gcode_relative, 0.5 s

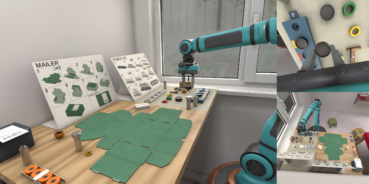R 434 -136 76, 0 0 -100, 100 -5 0, 40. Camera 228 881 331, 46 -85 -27, -89 -46 -7

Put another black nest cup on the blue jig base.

G91 G1 X-40.0 Y-17.7 Z-29.2 A0.0 B0.0 C0.0 S0.5
